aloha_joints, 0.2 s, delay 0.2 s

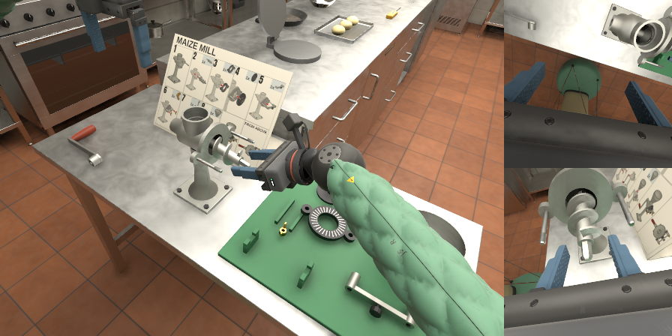R joints 110 68 -110 116 -29 42 -67, 689 -213 182, 8 89 -44, 100 -9 0, 54. L joints 102 29 -66 106 -70 115 -97, 641 37 378, 0 0 -100, 0 -100 0, 110. Torso joints 498. Base. Camera 267 -444 620, 65 33 -69, 49 -87 4
[1.786, 0.515, -1.147, 1.849, -1.223, 2.011, -1.689, 1.00, 1.924, 1.191, -1.926, 2.030, -0.502, 0.740, -1.161, 0.49, 0.498, 0.000, 0.000, 0.000]

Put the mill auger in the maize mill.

[1.786, 0.514, -1.147, 1.849, -1.223, 2.011, -1.689, 1.00, 1.922, 1.200, -1.929, 2.038, -0.508, 0.733, -1.158, 0.27, 0.498, 0.000, 0.000, 0.000]
